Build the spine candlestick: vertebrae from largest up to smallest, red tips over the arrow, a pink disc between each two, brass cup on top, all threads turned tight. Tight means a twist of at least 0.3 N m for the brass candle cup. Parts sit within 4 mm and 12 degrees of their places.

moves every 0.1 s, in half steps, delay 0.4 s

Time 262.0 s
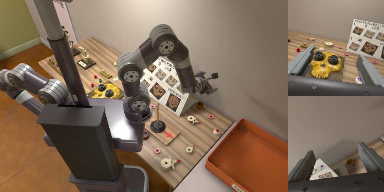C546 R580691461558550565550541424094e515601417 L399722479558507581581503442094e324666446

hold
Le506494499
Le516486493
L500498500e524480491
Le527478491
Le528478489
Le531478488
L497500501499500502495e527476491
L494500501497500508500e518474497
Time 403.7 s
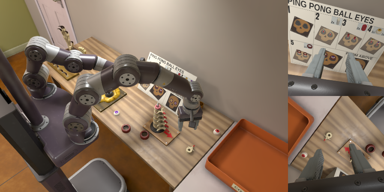C546 R543704398500600501401500489057e482614392 L505715500556559559572500431046e411651460

B493461476
B491453471
B489446467
B489442464
B489441463
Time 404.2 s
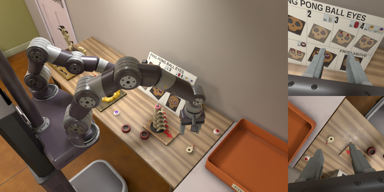C546 R546703389500600500400500492057e485614384 L511715492558559557570500429046e416651453

B488442463
B489445466
B490451469
B492459474
B494468480
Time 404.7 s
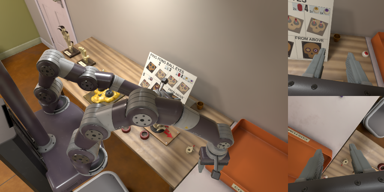C546 R559704342500600501400500505057e497614346 L537715449564559550561500421046e437651424

B497479487
B499491495
hold
hold
hold
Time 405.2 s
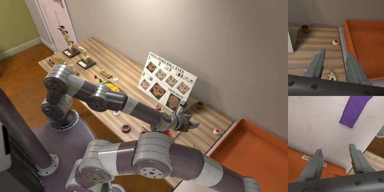C546 R564704302500600501401500515057e503613313 L554715411569559543552501415046e452651397

hold
hold
L498498499
hold
hold
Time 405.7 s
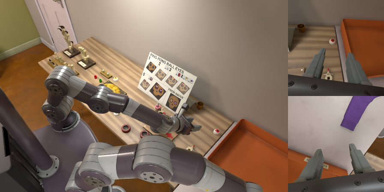C546 R564704300500600500401500516057e504614310 L555715409569559542551500414046e453651395

hold
L498516499
Re503504499 L498538499e515516498
L498564499e525524497
Re500500500 L498582499e526542495
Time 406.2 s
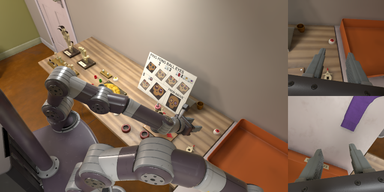C546 R564704299500600501401500516057e504614310 L555715408569559542551500414046e453651394

Re504500498 L498598499e529558495
Re503498499 L498606499e529568495
Re503498499 L497602498e526568495
Re504500500 L497588498e521562497
Re503500499 L497566498e518546497
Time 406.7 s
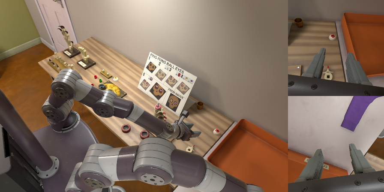C546 R564704299500600501401500516057e504614310 L555728408569559542552500414046e458657394

Re504502500 L497542498e510532499
L496518500e503518499
L497504501
hold
hold
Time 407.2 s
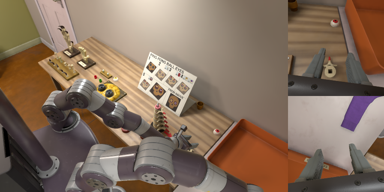C546 R564704299500600501401500516057e504613310 L556753408569559542552501414046e464673392

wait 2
L493510500
L490526501497500501500
Re503500499 L488540500e504526500
Re504500500 L487546502500502500500e506532499
Re504500498 L490546501e507534500
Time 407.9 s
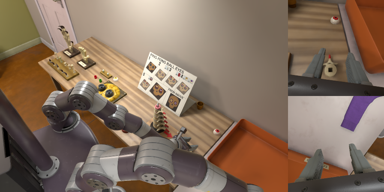C546 R564704299500600501401500516057e504613310 L556756408569558542551500414046e465675392

Re503500499 L494538501e508530498
L496528500
L496518500
L497508501
hold
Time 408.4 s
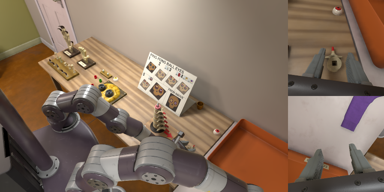C546 R564704299500600501401500516057e504613310 L554766408569559541551500414046e466683392

hold
hold
L497496501500500500495
hold
L497498501498500499495
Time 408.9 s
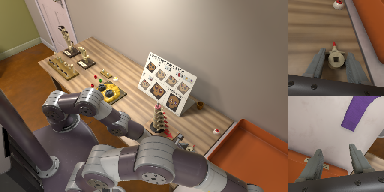C546 R564704299500600501401500516057e504613310 L553771408570559541551500414046e466687392

hold
L497498501500500500495
hold
L498498499500500500495
hold
L497488501
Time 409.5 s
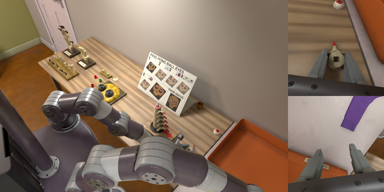C546 R564704299500600501401500516057e505613310 L553771408570559541551499414036e466687392

L497470501
L497456498499502502500
L493450493500506504500
L488452481499514509500
L482462468499524513500
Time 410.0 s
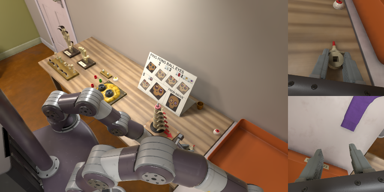C546 R564704299500600501401500516057e505613310 L553771407570559541551500414032e466686392

L479470459498530515500
L477470453498534515500
L477468450498536515500
L474468451498536515500
L471468449497536512500
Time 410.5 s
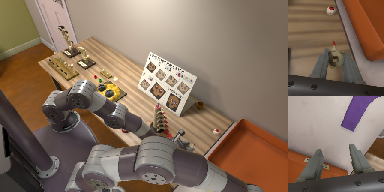C546 R564704299500600501401500516057e505613310 L551759403570564533541502409032e464672392

L468468449497538512500
L465468450497538512500
L464466452496538510500
L463462449496538507500
L462456448496538507500
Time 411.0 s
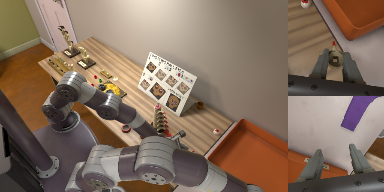C546 R564704299500600501401500516057e505613310 L545751390568573509510503401032e459658393

L463452449495538504500
Re501504498 L463448449493540500500e468474506
Re499504502 L466442448493540496500e478464505
Re500504500 L469438448491538492500e481460505
Re500504500 L468434449489538491500e481462505
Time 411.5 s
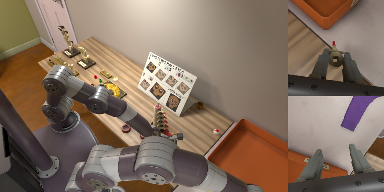C546 R564704299500600501401500516057e505613310 L536742376561578485475500403032e450650395

Re500504500 L467432451490538489500e481462505
Re500504500 L464430452491536488500e481460505
Re500504500 L461426452490536486500e482458503
Re500504500 L462428455489534488500e485460502
Re500504500 L463432461490532489500e489462503
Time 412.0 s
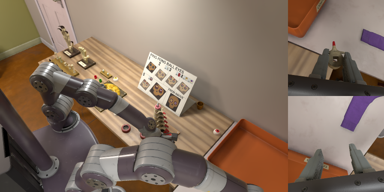C546 R564704299500600501401500516057e504613310 L527727363554574459444496417032e442641396

Re500504500 L471442470492526490500e492468502
Re500504500 L479458480494518491500e494478501
L489474488495510492500e496490500
Le498498499
L496496500
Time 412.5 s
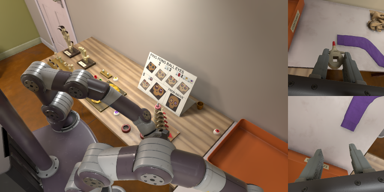C546 R564704299500600501401500516057e504614310 L518708351546564438421498439032e436630397

hold
hold
B501500503
B506500510
B512501521
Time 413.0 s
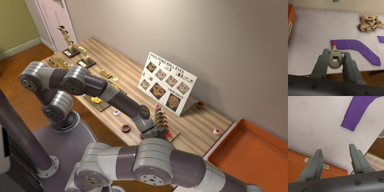C546 R564704299500600501401500516057e504615310 L515702348544559432416500446032e435627397

B518502532
B524502543
B530503553
B534504561
B537505567
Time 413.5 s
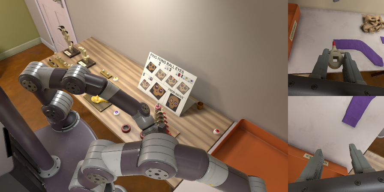C546 R569704307500600501401500512057e507614314 L518702354547559434418500442032e436627399

B540505573
B543505577
B543505579
B543506579
B543506577
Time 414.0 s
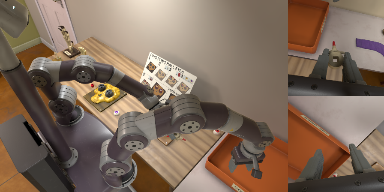C546 R589704354500600501401500490057e526614345 L529702388560559446433500426032e439627413

B541505574
B538505570
B535504563
B531503555
B526503547
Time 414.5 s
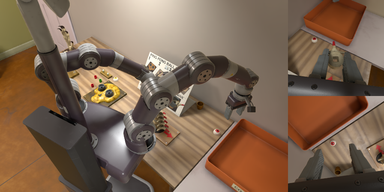C546 R599704421499600500408500461057e541614394 L532702437573559465457500410032e438627434

B520502536
B514501525
B507501514
hold
hold
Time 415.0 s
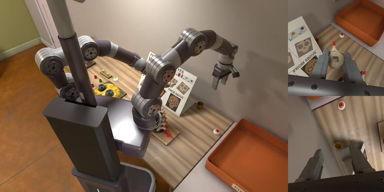C546 R594704470499600500418499443057e543614433 L525702471579559482477500403032e433627449

hold
hold
hold
R494514501500498500500
R491534499
